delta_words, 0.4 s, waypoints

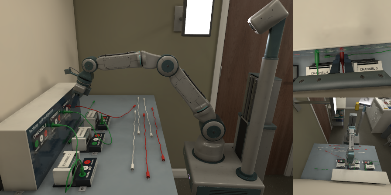R -353 365 957, -44 90 0, -3 -1 100, 10. Base. Camera 530, 1 32 95, 100 -2 0

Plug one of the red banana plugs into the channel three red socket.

R left 17 near 2 tipaway 0 close 10 B500500500
